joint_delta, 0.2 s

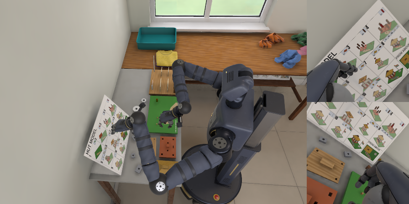R joints 99 7 -93 122 61 -94 106, 387 76 141, 0 -1 -100, 99 16 0, 17, tips 15 24 124, 15 69 125, 6 44 74, -10 40 67, -21 39 60. L joints 76 48 -49 106 59 -97 44, 574 243 243, 0 0 -100, -100 0 0, 96, tips 15 12 123, 21 -106 124, 4 -106 125, -13 -107 122, -28 -104 102. Torso joints 581. Base. Camera 201 717 1187, 24 -59 -77, -94 -33 -4

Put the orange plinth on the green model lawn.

R469440470476458503530501t500499500i500501500m500500500r500500499l500500500 B500500500
